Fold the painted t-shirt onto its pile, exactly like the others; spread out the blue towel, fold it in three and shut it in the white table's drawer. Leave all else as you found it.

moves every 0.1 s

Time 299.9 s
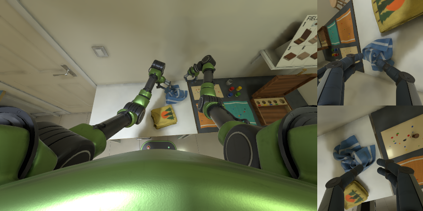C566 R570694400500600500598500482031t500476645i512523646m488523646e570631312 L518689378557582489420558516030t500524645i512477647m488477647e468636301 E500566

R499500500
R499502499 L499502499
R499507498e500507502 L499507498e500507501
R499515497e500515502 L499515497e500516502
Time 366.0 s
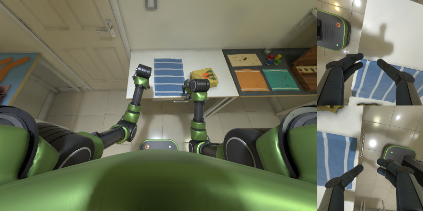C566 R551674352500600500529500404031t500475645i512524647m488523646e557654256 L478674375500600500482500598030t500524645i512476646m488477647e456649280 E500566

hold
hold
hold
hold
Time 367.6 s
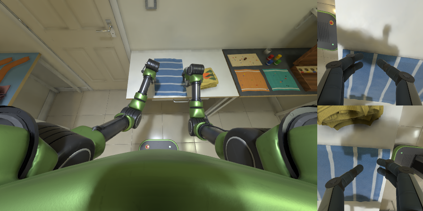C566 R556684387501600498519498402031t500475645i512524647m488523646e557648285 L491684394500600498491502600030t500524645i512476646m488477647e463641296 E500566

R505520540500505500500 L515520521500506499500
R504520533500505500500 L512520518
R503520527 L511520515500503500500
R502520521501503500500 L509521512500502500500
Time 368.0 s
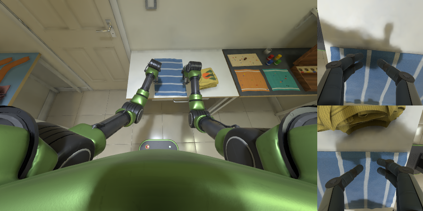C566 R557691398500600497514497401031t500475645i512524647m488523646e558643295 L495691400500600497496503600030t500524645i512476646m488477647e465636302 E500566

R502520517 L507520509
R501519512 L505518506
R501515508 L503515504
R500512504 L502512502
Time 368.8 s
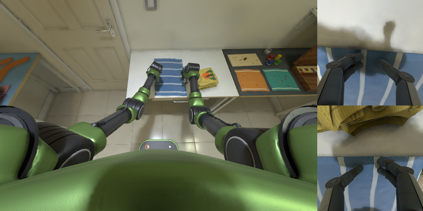C566 R558699402500600498513498401031t500475645i512524647m488523646e558641299 L497699403500600497497503600030t500524645i512476646m488477647e467633306 E500566

hold
R500499499
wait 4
R500498498
hold
hold
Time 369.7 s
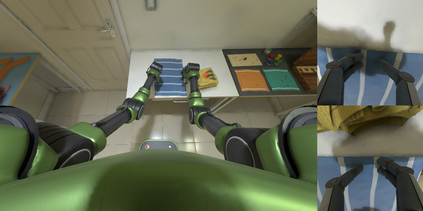C566 R558699402500600498513498401031t500475645i512524647m488523646e558641299 L497699403500600497497503600030t500524645i512476646m488477647e467633306 E500566

hold
R499501500 L500501499
R499503500 L500503499
R498505500 L500504499
R498505500 L499505499
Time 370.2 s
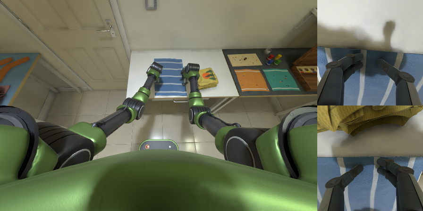C566 R558700402500600498513498401031t500475645i512524647m488523646e558640299 L497700403500600497497503600030t500524645i512476646m488477647e467633306 E500566

R498505500 L499505499
R498505500 L499505499
hold
L499503498t500501500
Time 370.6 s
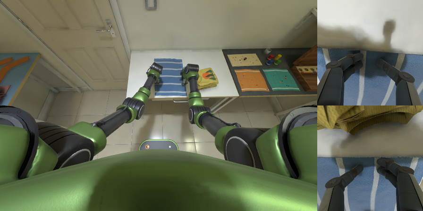C566 R557701403500600498513498401031t500476645i512524647m488523646e558640300 L497701403500600497497503600030t500524645i512476646m488476647e467632306 E500566

hold
hold
Rt500503501i500495500m500496501 Lt500497500i500504500m500504500
Rt500504500m500496500 Lt500496500m500505500
Rt500504500i500495500m500495500 Li500504500
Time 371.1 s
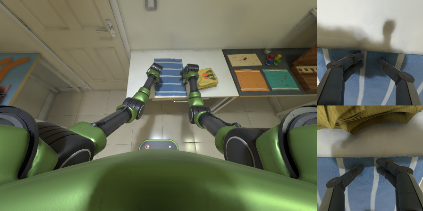C566 R557701403500600498513498401027t500478646i512521647m488522647e558640300 L497701403500600498497502600027t500523645i512478646m488478647e468632307 E500566

R500502499t500505500i500494500m500494500 Lt500496500i500504500m500505500
Rt500505500i500495500 Lt500496500i500504500m500505500
Ri500495500m500495500 Lt500496500i500504500m500505500
Rt500505500i500495500m500494500 Lt500496500i500504500m500505500
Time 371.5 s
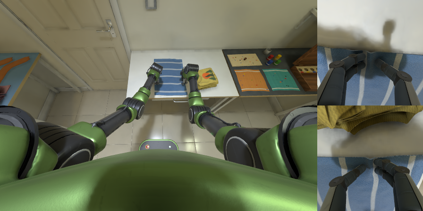C566 R557701403500600498513498401018t500482645i512517647m488517647e558640301 L497701403500600498497502600020t500519645i512482646m488483647e468632307 E500566

Rt500505500i500495500m500494500 Lt500496500i500504500m500505500
Rt500505500i500495500m500494500 Lt500496500i500504500m500505500
Rt500505500i500495500m500494500 Lt500496500i500504500m500505500
Rt500505500i500495500m500494500 Lt500496500i500504500m500505500
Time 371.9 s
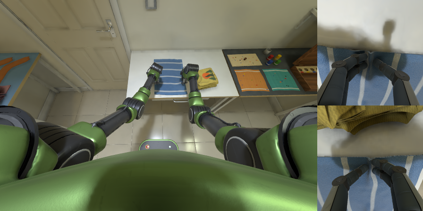C566 R557701403500600498513498401007t500487645i512511647m488511647e558640301 L497701403500600498497502600011t500515645i512486646m488487647e468632307 E500566

Rt500505500i500495500m500494500 Lt500496500i500504500m500505500
Rt500505500i500494500m500494500 Lt500496500i500504500m500505500
Rt500501499i500494499m500493499 Lt500496500i500504500m500505500
Rt500501499i500493499m500492499 Lt500495500i500504500m500506500
Rt500509497i500493497m500492497 Lt500495500i500505500m500506499
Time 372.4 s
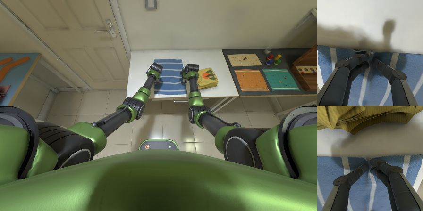C566 R557701404500600498513498401002t500488646i512508648m488506648e558640301 L497701403500600498497502600003t500511646i512490647m488492648e468632307 E500566

Rt500520491i500486493m500486492 Lt500499499i500505500m500502499
Rt500529485i500480489m500479488 Li500506500
Rt500530483i500478488m500477487 Li500507499
Li500507499
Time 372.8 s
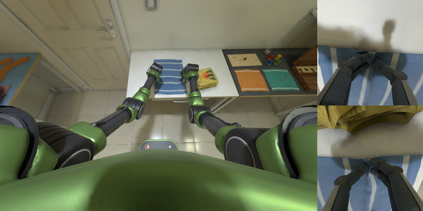C566 R557701404500600498513498401000t500490646i512507647m488506647e558640301 L497701403500600497497503600002t500513646i512494647m488492647e468632307 E500566

Rt500528483 Lt500493498i500505498m500506498
Lt500483492i500512493m500513494
Lt500474486i500519489m500520490
Lt500472484i500521488m500522488
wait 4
R500501498 L499501499
R500500498 L499500499
R500497498 L499497499
R500494498 L499494498
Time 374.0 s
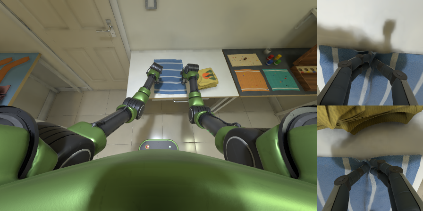C566 R557701403500600498513498401000t500490646i512507647m488506647e558640300 L497701403500600497497503600000t500511645i512495646m488493646e468632306 E500566

R500489498 L499489498
R499485499 L500484498t500474485
R499481499 L500481499
R499479499 L500479499
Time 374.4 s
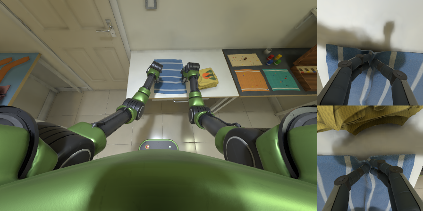C566 R557698403500600498513498401000t500490646i512507647m488506647e558640299 L497698403500600497497503600000t500511645i512495646m488493646e467633305 E500566

R500477499 L500477499
R500475499500499500500 L499475499
R499473498 L499473497501500500500
R498471496500498500500 L498471495501501500500
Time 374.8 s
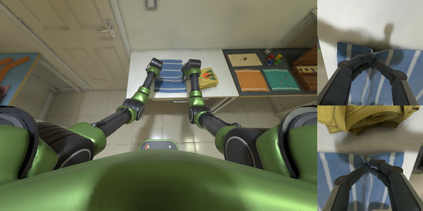C566 R557690403500600498513498401000t500490646i512507647m488506647e558640300 L497690403500600497497503600000t500511645i512495646m488493646e467633305 E500566

R497469493501498500500 L497469493
R496467491501498500500 L496467491501501500500
R495465489501498500500 L495466489
R495464489501498500500 L494465487501501500500
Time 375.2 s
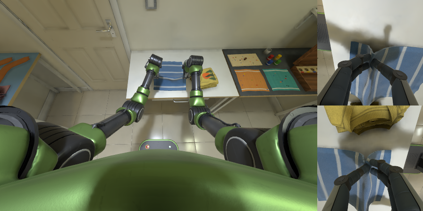C566 R557681401500600499515499401000t500490646i512507647m488506647e558641299 L496681401500600499498501600000t500511645i512495646m488493646e466635303 E500566

R494464488501498500500 L494465487
R494465487501498500500 L494465486501501500500
R494465486501498500500 L495466486
R495466485501498500500 L495466485501500500500
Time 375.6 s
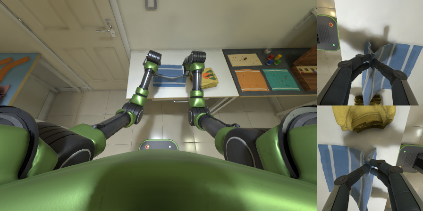C566 R555669397500600500518500402000t500490646i512507647m488506647e557642297 L494669397500600500499500600000t500511645i512495646m488493646e465637301 E500566

R495466485501498500500 L495466484501500500500
R495466484501498500500 L495466483502500500500
R494465483501498500500 L494465482
R494465481501498500500 L494465481
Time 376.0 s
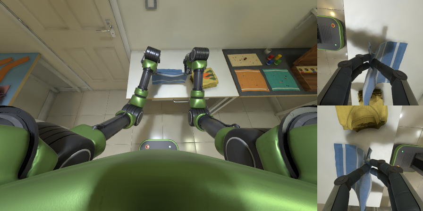C566 R553658392500600502520502402000t500490646i512507647m488506647e557642297 L493659392500600502499498600000t500511645i512495646m488493646e465638299 E500566

R494465480 L494466480501500500500
R494466479502499500500 L495467479501500500500
R494467478502499500500 L495468478502500500500
R494469477502498500500 L494468477
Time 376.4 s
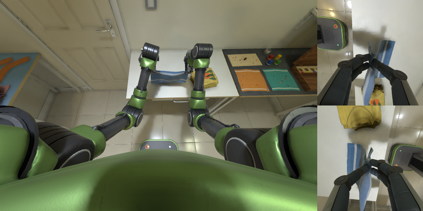C566 R552648386500600504521504402000t500490646i512507647m488506647e556642296 L491648386500600503499497600000t500511645i512495646m488493646e465639298 E500566

R495471476 L494470477
R495473476501498500500 L494472477501500500500
R495475476 L495475476501500500500
R495477476501498500500 L495477476502500500500
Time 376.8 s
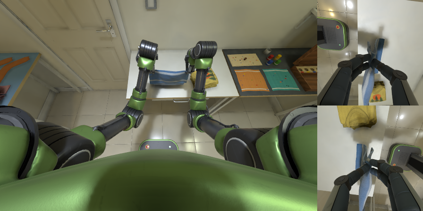C566 R550639379500600505523505403000t500490646i512507647m488506647e556643296 L490639379500600505499495600000t500511645i512495646m488493646e465640297 E500566

R495478475502499500500 L495479475
R495479474502498500500 L495480474502500500500
R495480473502499500500 L495481473502500500500
R495482472502498500500 L495482472502500500500
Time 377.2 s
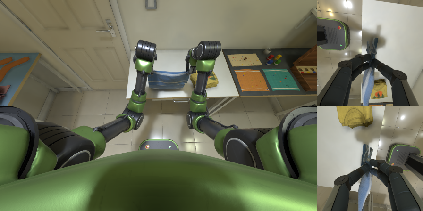C566 R549633372500600508525507403000t500490646i512507647m488506647e555644294 L488633371500600507499493600000t500511645i512495646m488493646e465641294 E500566

R496484472 L496483472502500500500
R496486472502498499500 L496485472
R497488475 L496487475502500501500
R497490478 L496490478
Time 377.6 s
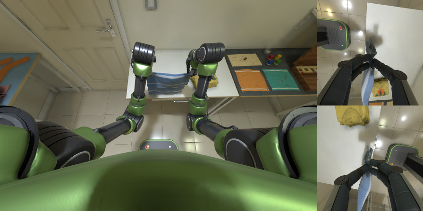C566 R548628363500600510527509404000t500490646i512507647m488505647e555645292 L487628363500600510499490600000t500511645i512495646m488493646e465642292 E500566

R498493483501499500500 L497493483
R498495488 L498495488
R499497493 L499497493
hold
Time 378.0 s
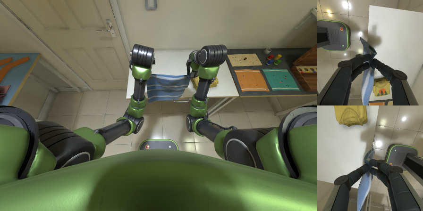C566 R547626359500599511527510404000t500490646i512507647m488505647e554645291 L487626359500599510499490599000t500511645i512495646m488493646e466643290 E500566

hold
hold
hold
hold
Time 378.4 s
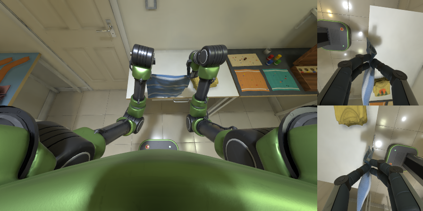C566 R547626359500599510527510404000t500490646i512507647m488505647e554645290 L487626359500599510499490599000t500511645i512495646m488493646e466643290 E500566

hold
R499499499
hold
hold
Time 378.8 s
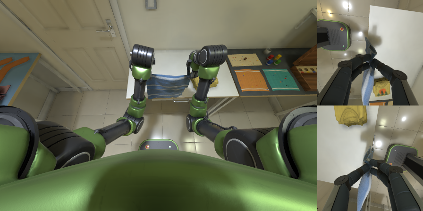C566 R547626359500599510527510404000t500490646i512507647m488505647e554645291 L487626359500599510499490599000t500511645i512495646m488493646e466643290 E500566

hold
hold
R499499498
hold
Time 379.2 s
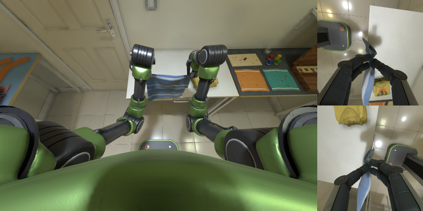C566 R547626359500599510527510404000t500490646i512507647m488505647e554645291 L487626359500599510499490599000t500511645i512495646m488493646e466643290 E500566

hold
hold
hold
hold
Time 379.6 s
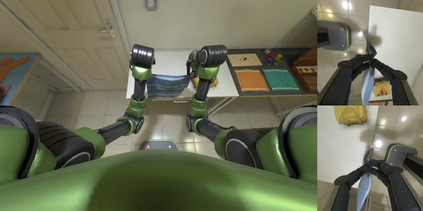C566 R547626359500599510527510404000t500490646i512507647m488505647e554645290 L487626359500599510499490599000t500511645i512495646m488493646e466643290 E500566

hold
hold
hold
hold
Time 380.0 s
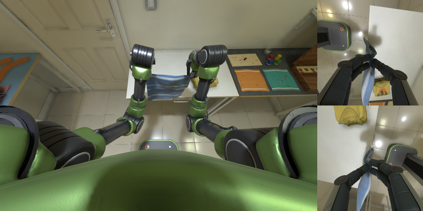C566 R547626359500599510527510404000t500490646i512507647m488505647e554645290 L487626359500599510499490599000t500511645i512495646m488493646e466643290 E500566

hold
hold
hold
hold
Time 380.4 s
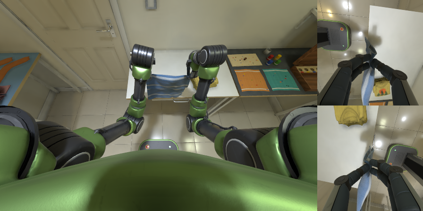C566 R547626359500599510527510404000t500490646i512507647m488505647e554645290 L487626359500599510499490599000t500511645i512495646m488493646e466643290 E500566

hold
hold
hold
hold
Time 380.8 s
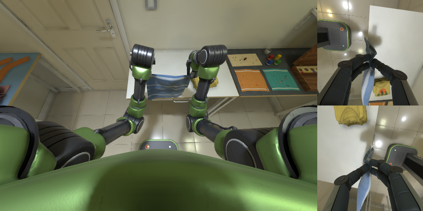C566 R547626359500599510527510404000t500490646i512507647m488505647e554645290 L487626359500599510499490599000t500511645i512495646m488493646e466643290 E500566

hold
hold
hold
R500500498 L500500497
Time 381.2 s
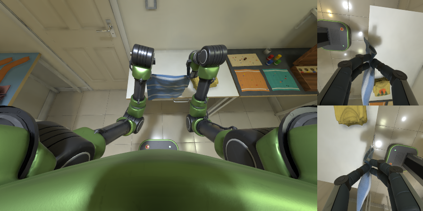C566 R547626359500599510527510404000t500490646i512507647m488505647e554645290 L487626359500599510499490599000t500511645i512495646m488493646e466643290 E500566

R500500496 L500500496501500499500
R500500494 L500500492
R500500491501499500500 L499500489
R499500488 L499501485501499500500
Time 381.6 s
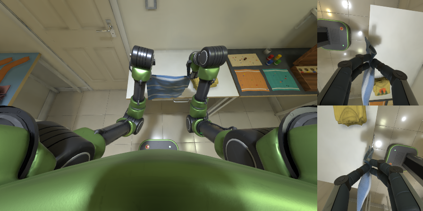C566 R547626358500599511528510404000t500490646i512507647m488505647e554646289 L487627357500599511499489599000t500511645i512495646m488493646e465644289 E500566

R499501485 L499502483
R499502485501499500500 L500503483
R500504486 L500504485
R500505490 L500505489501499500500
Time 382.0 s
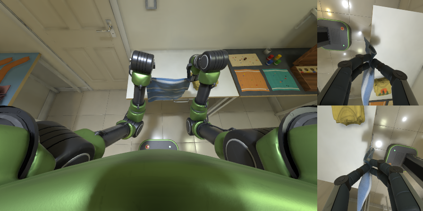C566 R547627354500599512529511405000t500490646i512507647m488505647e555648286 L487628352500599512498488599000t500511645i512495646m488493646e465646285 E500566

R500507493500499500500 L499507492
R500511496 L500511496500499500500
R500516498 L499516497499500500500
R499521499499500500500 L500521499498500500500
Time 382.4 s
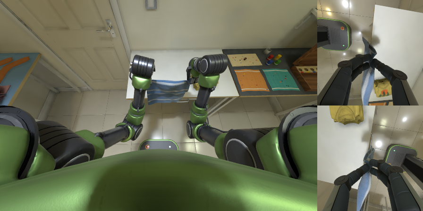C566 R547630352500599512529511405000t500490646i512507647m488505647e555649282 L487630351500599512497488599000t500511645i512495646m488493646e464647282 E500566

R499525499498500500500 L499524499
R499524500 L500524500498500500500
R500521501 L500522500
R500515502499500500500 L500516502
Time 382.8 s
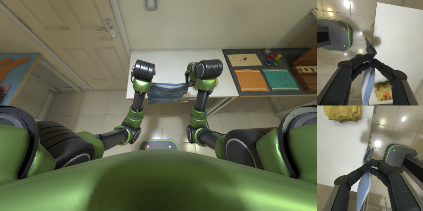C566 R547638353500600510529509405000t500490646i512507647m488505647e555651276 L487638351500600509497491600000t500511645i512495646m488493646e461649277 E500566

R500509504499500500500 L499509504499500500500
R499504509 L499504509
R499502514499500500500 L499502514499500500500
R499501520 L499501520
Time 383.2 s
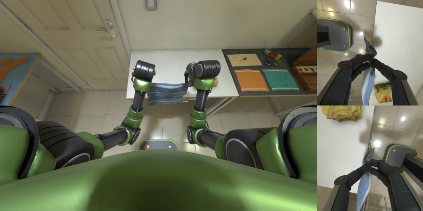C566 R547641355500600508529508405000t500490646i512507647m488505647e555651276 L487641354500600508497492600000t500511645i512495646m488493646e461649278 E500566

R499500523499501500500 L499500523
R499501524 L499500524499500500500
R499501523 L499501524
R499503523499501500500 L499503523499500500500
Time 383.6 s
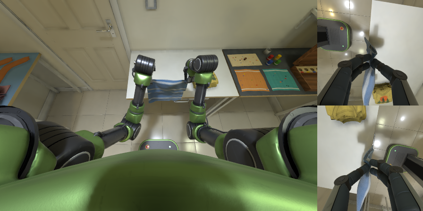C566 R547641362500600507529507404000t500490646i512507647m488505647e555649282 L486641360500600507497493600000t500511645i512495646m488493646e462647283 E500566

R499505523 L499506522499500500500
R499509523499501500500 L499509522
R499512523499501500500 L499512523499500500500
R499514523498501500500 L499514523499500499500
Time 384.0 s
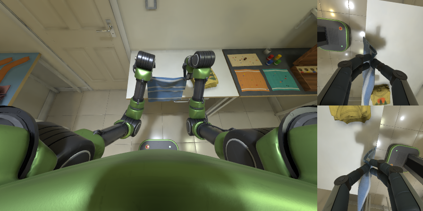C566 R546644370500600506528505404000t500490646i512507647m488505647e555647286 L486644368500600506497494600000t500511645i512495646m488493646e462645287 E500566

R499515522 L499516523498500499500
R499516522 L499517522
R500517520499501500500 L499516521499500500500
R500516520499501500500 L499516520499500500500
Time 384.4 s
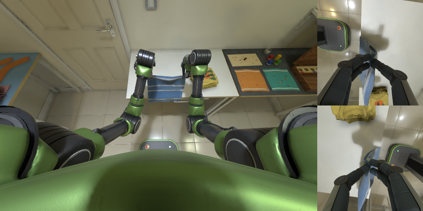C566 R546649377500600504527503404000t500490646i512507647m488505647e555646289 L486649376500600503497497600000t500511645i512495646m488493646e462644290 E500566

R500516519 L499516519
R499517519499501500500 L499518518499500500500
R499518518 L499518518499500500500
R499518517499501500500 L499518517
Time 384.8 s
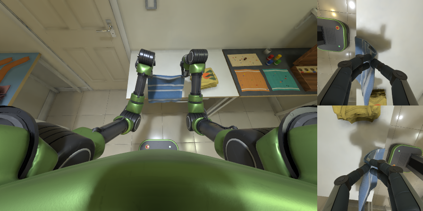C566 R546654383500600502526502403000t500490645i512507647m488505647e555645292 L486654381500600502497498600000t500511645i512495646m488493646e462643292 E500566

R499518516 L499518516499500500500
R499516514499500500500 L499517514
R499514511 L499515511
R499511508 L500510508500500500500
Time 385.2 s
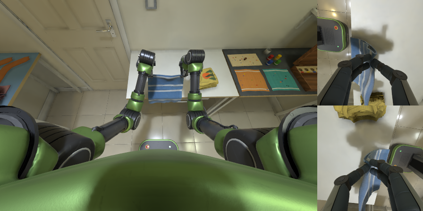C566 R546660388500600501526501403000t500490645i512507647m488505647e554644294 L486661387500600501497499600000t500511645i512495646m488493646e461642294 E500566

R500507505 L500507505
hold
hold
hold
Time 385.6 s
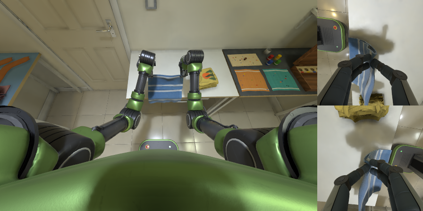C566 R546662390500600500526500403000t500490645i512507647m488505647e555643294 L486663388500600500497500600000t500511645i512495646m488493646e461641295 E500566

hold
hold
hold
R500500499
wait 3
